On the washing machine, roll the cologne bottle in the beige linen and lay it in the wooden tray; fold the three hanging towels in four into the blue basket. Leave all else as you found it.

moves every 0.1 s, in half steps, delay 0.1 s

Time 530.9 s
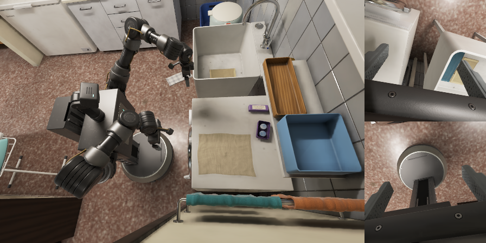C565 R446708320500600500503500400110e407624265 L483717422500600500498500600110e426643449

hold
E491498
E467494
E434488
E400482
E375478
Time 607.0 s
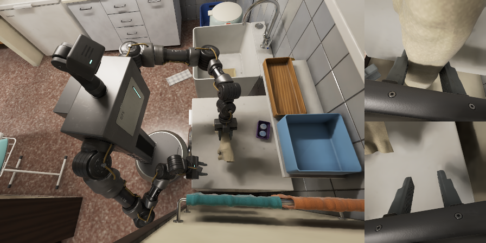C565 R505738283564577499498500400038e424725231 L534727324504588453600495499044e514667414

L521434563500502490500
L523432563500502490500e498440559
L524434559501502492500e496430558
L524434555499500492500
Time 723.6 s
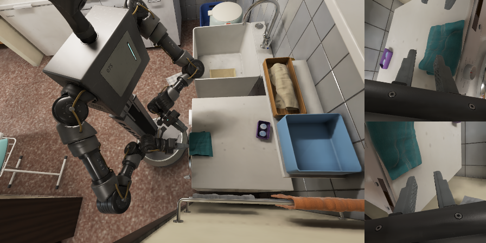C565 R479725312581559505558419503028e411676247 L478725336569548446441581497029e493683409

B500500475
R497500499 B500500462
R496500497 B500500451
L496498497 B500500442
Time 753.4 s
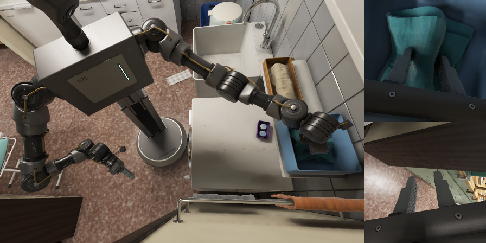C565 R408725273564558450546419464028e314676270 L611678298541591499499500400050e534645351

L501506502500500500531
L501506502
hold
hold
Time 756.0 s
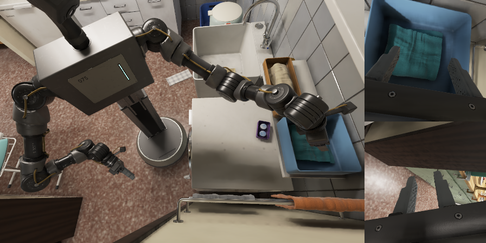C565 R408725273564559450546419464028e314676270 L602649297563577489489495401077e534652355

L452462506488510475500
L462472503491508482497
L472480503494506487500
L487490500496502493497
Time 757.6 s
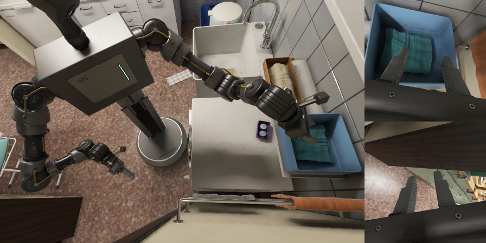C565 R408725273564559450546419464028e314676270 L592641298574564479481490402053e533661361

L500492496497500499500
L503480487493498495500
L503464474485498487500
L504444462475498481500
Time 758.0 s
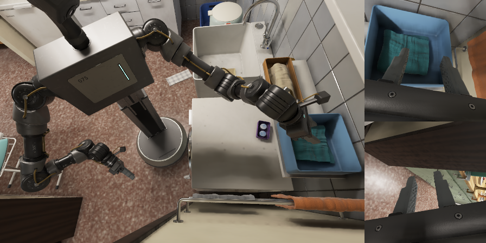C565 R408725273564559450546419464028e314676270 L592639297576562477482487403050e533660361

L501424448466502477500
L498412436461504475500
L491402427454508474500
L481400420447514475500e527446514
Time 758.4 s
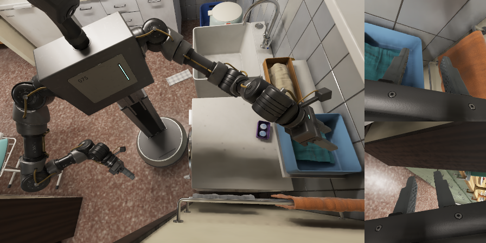C565 R408725273564559450546419464028e314676270 L592624286583543465477469408050e537654362

L471400418445520478500e529442519
L461408417443528484500e529440523
L453420418445534492500e528440526
L447440424448542499500e527436531
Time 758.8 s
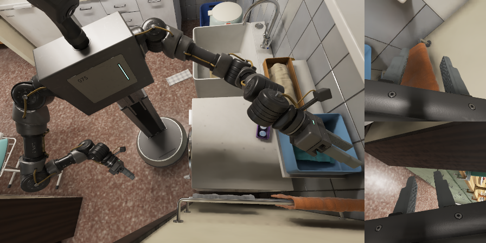C565 R408725273564559450546419464028e314675270 L587606270581515443461442428050e542643365

L444462432455546509500e528436540
L446488444465548519500e526438543
L450508458472546529500e521438543
L457528472480544537500e518444545
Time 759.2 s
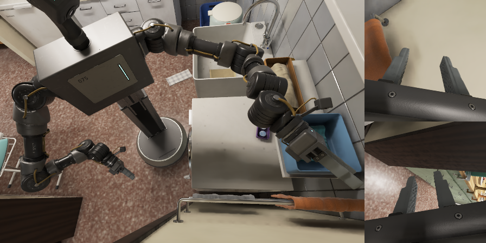C565 R408725273564559450546419464028e314676270 L576600258561501421450423461050e547631371

L466544486489540541500e516452546
L475556499496536546500e514456547
L483562511502530548500e510458547
L489564519504524549500e510466542
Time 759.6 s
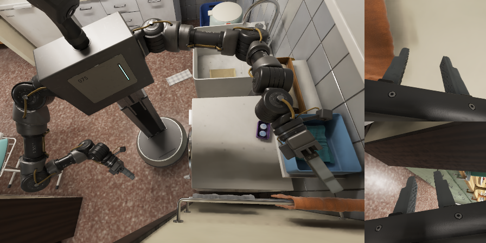C565 R408725273564559450546419464028e314676270 L570608255538508408466409478050e551621380

L492560524507518546500e507474537
L494552525509514540500e504480531
L496544524507510532500e503482530
L500532518505506524500e503488519
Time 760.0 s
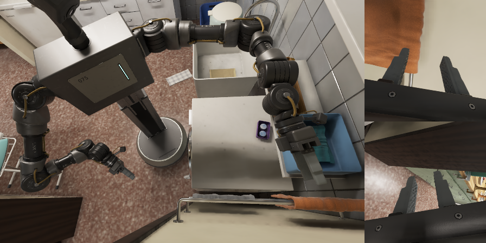C565 R408725274564559450546419464028e314676270 L569619260523521405491403476050e552616387

L499520512505502515500e501492511
Le500496504
hold
hold
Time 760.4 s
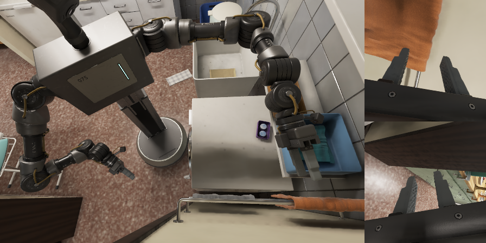C565 R408725273564559450546419464028e314675270 L569623262520525405500403474050e552614390

hold
hold
L499500494
L500502487
L498506474
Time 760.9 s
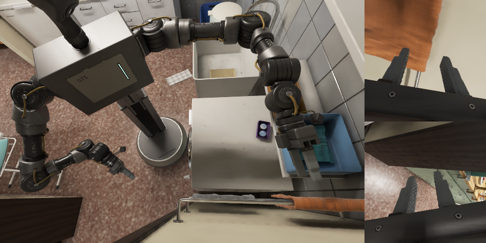C565 R408725274564559450546419464028e314675270 L569623261520525405499403474050e552614390

L498508463
L497510453
L498510452
L497512453
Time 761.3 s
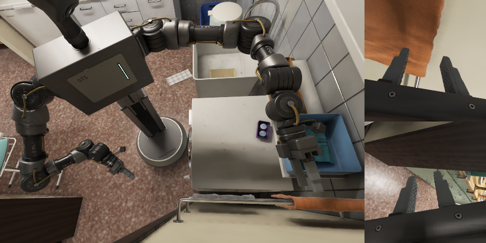C565 R408725273564559450546419464028e314675270 L569624254520526405499403474050e551614383

L497512457
L497512468
L497512479
L497514490
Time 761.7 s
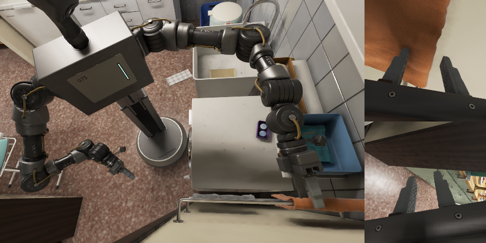C565 R408725273564559450546419464028e314675270 L568627246520526405499404474050e549615375

L496516497
L497518504
L497520504
L497518504
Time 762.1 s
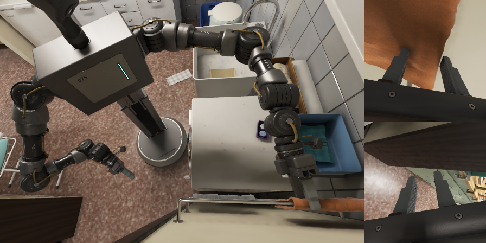C565 R408725273564559450546419464028e314675270 L568630246520526405499403474050e549617374

L495512503
L490508503501502502497
L484508503501502502509
L479508503501504502500
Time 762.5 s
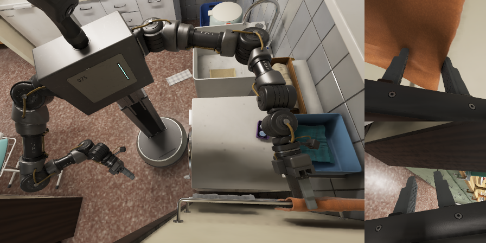C565 R408725273564559450546419464028e314675270 L566631246519525405500403475051e549619375

L472508503
L468508503503504501500
L462508503e501494502
L453508503503504501500
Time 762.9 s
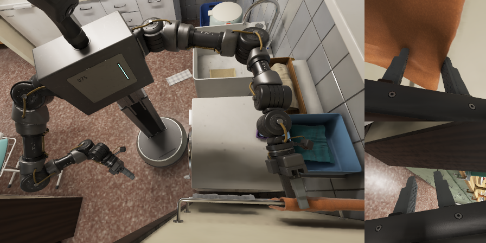C565 R408725273564559450546419464028e314675270 L561631246518525405500403475050e550619375

L445508502503504501500
L438508501503506501500
L435508503
L428508504503504501500
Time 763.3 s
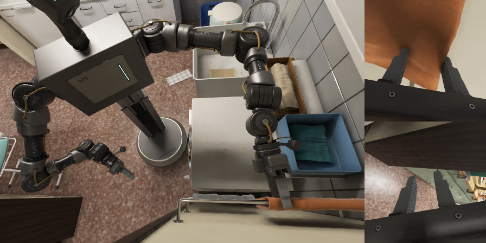C565 R408725273564558450546419464028e314676270 L551631246515525404500403475050e550618376

L424508504503506501500
L421508503503506501500
L419508502501506502500e496496487
L417508503
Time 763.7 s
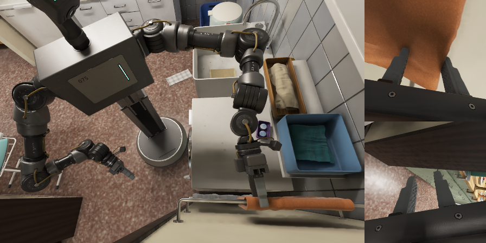C565 R408725273564558450546419464028e314676270 L537631247512525404500403475050e549619374

L417508503503506501500
L419508504
L423508502503506501500
L426508503
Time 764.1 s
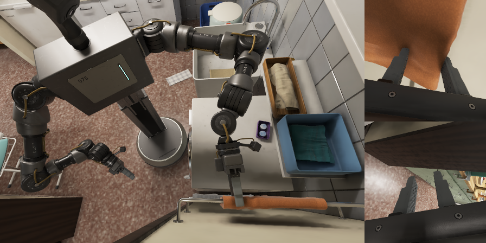C565 R408725273564559450546419464028e314676270 L522631247510525404500403475051e548618370

L432508502503504501500
L436508502503504501500
L444508503503504501500e490490476
L453508503
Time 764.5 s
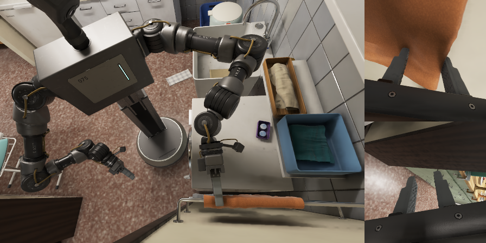C565 R408725273564559450546419464028e314676270 L509631247508525403500403475051e546618365

L459506502
L470508502502504499500
L480508501
L490508503
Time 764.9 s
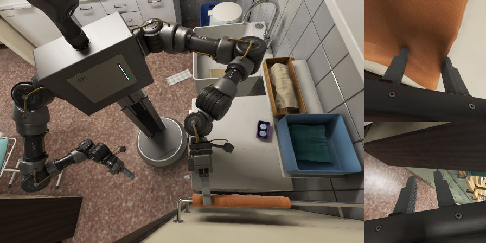C565 R408725273564558450546419464028e314675270 L502631247506525403500403475051e544616362

hold
hold
hold
hold
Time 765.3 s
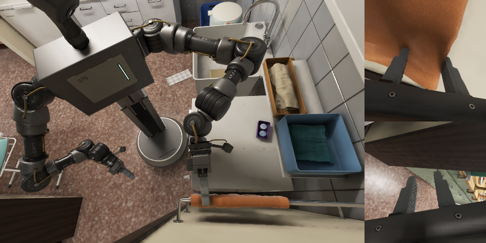C565 R408725273564559450546419464028e314675270 L502631247506525403500403475051e544617361

hold
hold
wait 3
L499500503
L498492501
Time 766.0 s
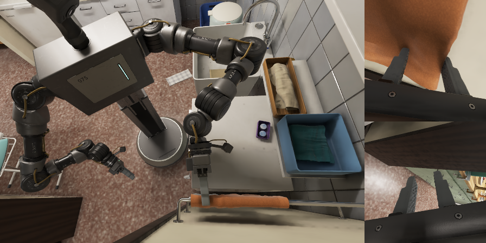C565 R408725273564559450546419464028e314675270 L502631247506525403500403475051e544617361

L500482500503500501500
L501474502503500501497
L505474511500500500496
L508480521
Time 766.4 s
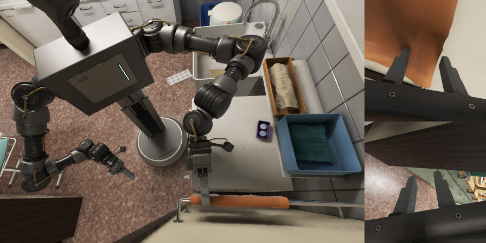C565 R408725273564559450546419464028e314676270 L502628248506526404500403474046e544614361

L516484532
L521486539500502500500
L525488537
L528492529501502502500
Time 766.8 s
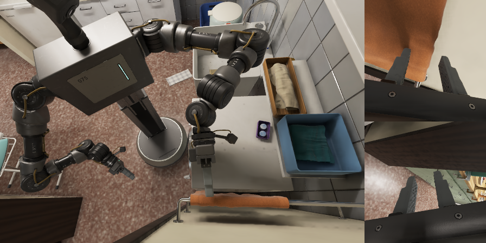C565 R408725273564559450546419464028e314675270 L505625254505526403499403474046e546612366

L530494516501504502500
L537498506
L545500500500504500500e511506530
L554502500500506500500e511506532
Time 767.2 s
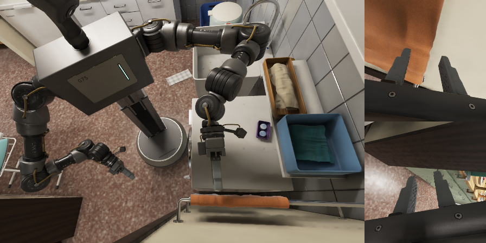C565 R408725273564559450546419464028e314675270 L511624257503526403500403474046e549613373

L560502499499506503500e511508535
L565500501499506503500
L567500500499506503500
L567500500501508502500
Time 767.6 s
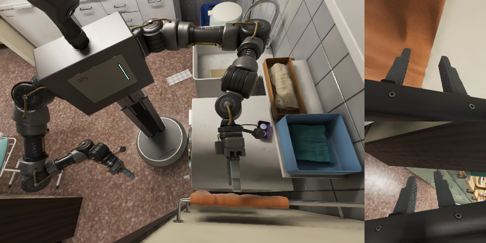C565 R408725273564559450546419464028e314675270 L523624257499526403500403474046e551614380

L569500499501506502500
L566500499499506503500
L562500499499506503500
L556500501498506501500
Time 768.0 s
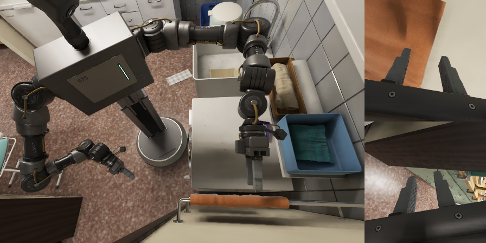C565 R408725273564559450546419464028e314675270 L536624256494526404500403474046e552616384

L549498500500506500500
L540500500
L529498499
L517500498500502500500
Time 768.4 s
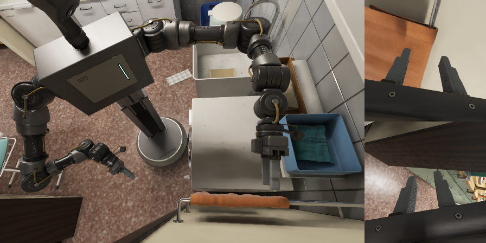C565 R408725273564559450546419464028e314675270 L545624256491526404499403474046e552616385

L509500500
hold
hold
L500498500
hold
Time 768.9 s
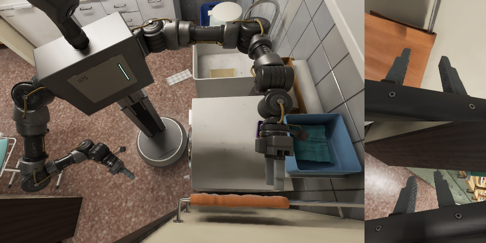C565 R408725273564559450546419464028e314675270 L547624256490526404499403474046e552616385

hold
hold
L499500498
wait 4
R506498499
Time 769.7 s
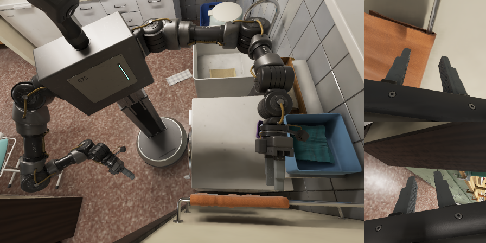C565 R408725273564559450546419464028e314675270 L547624256490526404499403474046e552616385

R521490498500498496500
R546480493500496491500
R569470491500494487500 L500500500
R592456488501492484500 L500500500
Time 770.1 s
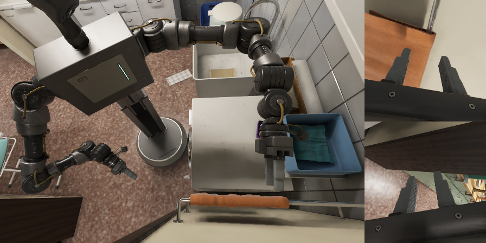C565 R414723273567556451543417464028e316675269 L546624256490526404499403474046e552616385

R610444488502490481500
R625432487503490479500
R636420486503488479500
R641410486502488481500
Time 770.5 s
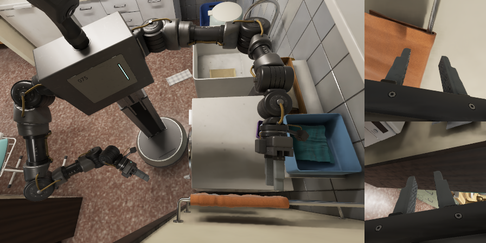C565 R436712270576547456534412466028e329670262 L546624256490526404499403474046e552616385

R640398485501490484500
R637390484500492487500e607410459
R632380482500496487500e609394464
R623372482499498489500e609380473
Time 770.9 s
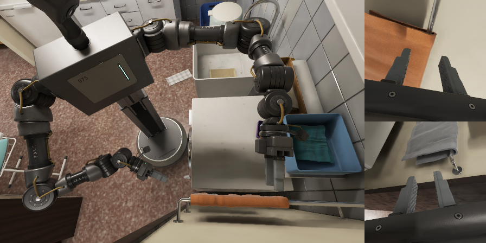C565 R463692267583538460527409468028e348657254 L546624256490526404499403474046e552616385

R612368483497502490500e604372484
R598362483496506491500e596372495
R584360485495510489500e590372507
R572358487496512488500e580374518
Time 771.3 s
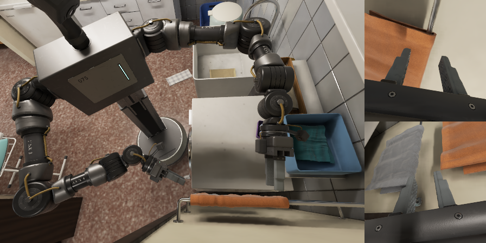C565 R484667263585531458519407470028e369633250 L547624256490526404499403474046e552616385

R558362491496512488500e570384524
R547370495496514488500e561394533
R535380498494514487500e553404536
R525396501495512489500e544418534
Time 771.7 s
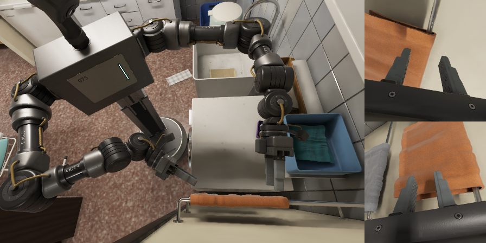C565 R495640261583523450509405471028e383610254 L547624256490526404499403474046e552616385

R518414505496510491500e533438531
R511434504498508492500e526452525
R505458502499506494500e516468519
R503476501
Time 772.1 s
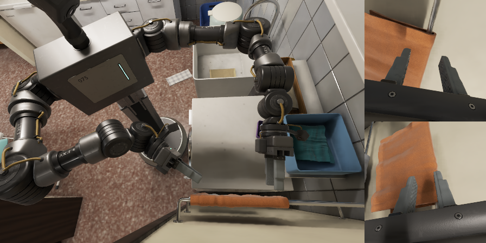C565 R499625262581516444501404474028e390597260 L547624256490526404499403474046e552616385

hold
R500498500499500498500
hold
hold
